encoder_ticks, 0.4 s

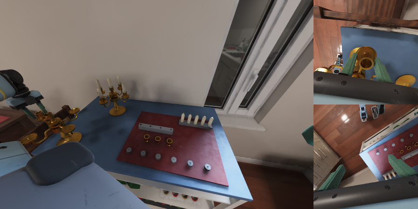R joints 139 34 -67 109 128 -116 89, 334 -147 480, 0 0 -100, 0 100 0, 110. L joints 75 96 -60 43 100 -90 -130, 216 837 195, 0 -5 -100, 98 22 -1, 43. Torso joints 447. Base. Head 30 36. Camera 166 44 585, 70 40 -59, 50 -87 0
3635,2435,1288,3285,3499,734,3056,110,2900,3140,1362,2533,3182,1023,571,43,447,0,0,2048,2390,2462

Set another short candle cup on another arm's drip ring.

3635,2436,1288,3285,3500,734,3055,110,2916,3146,1442,2546,3114,958,583,43,447,0,0,2048,2390,2462
